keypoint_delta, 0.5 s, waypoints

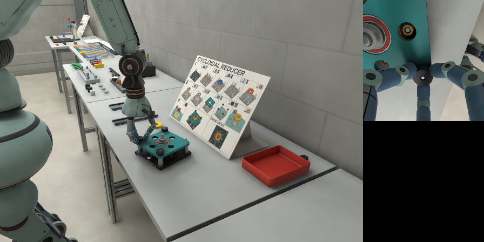R -146 437 817, 0 100 0, -99 0 -12, 20, tips 0 -19 146, 15 9 146, -16 9 146. Base. Camera 1305, 0 42 91, 100 0 0

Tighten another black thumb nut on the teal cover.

R501500500499500525500500475t500496500i504502500m496502500 B500500500
